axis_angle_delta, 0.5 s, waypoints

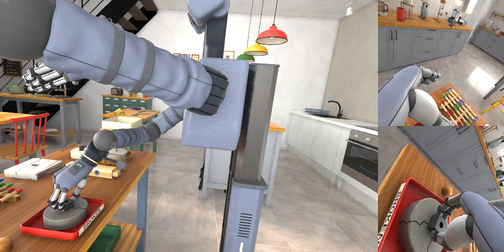R 462 185 57, 33 -9 -94, 27 96 1, 24, tips 15 27 124, 24 66 126, 7 66 125, -10 43 56, -22 42 51. L 472 194 431, 75 -30 -59, -37 -93 0, 96, tips 15 12 123, 21 -106 124, 4 -106 125, -13 -107 122, -28 -104 102. Base. Camera 54 682 436, 9 -98 -19, -99 -10 8

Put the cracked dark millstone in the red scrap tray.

right position: 0.0 0.0 0.8; rotation: -0.20 -0.94 0.27 0.1; gripper: 3.2; thumb: 0.0 -0.5 0.0; index: 0.0 0.5 0.0; middle: 0.0 0.5 0.0; ring: 0.0 0.0 0.0; little: 0.1 -0.2 0.2
left position: -0.1 -0.1 0.1; rotation: 0.51 -0.86 0.00 0.1
base: 0.0 0.0 0.0
